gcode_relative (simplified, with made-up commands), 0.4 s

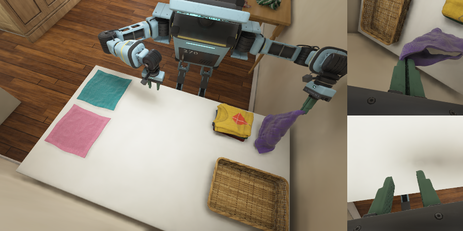R 427 -206 187, 0 -1 -100, -3 -100 1, 37. L 496 512 352, 56 -7 -82, -83 -1 -56, 3. Base. Camera 988 -1 969, -46 -6 -88, -23 97 5

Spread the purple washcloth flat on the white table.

T2 G91 G1 X-1.0 Y-11.3 Z50.3 A-3.7 B-7.8 C-0.6 S2.4
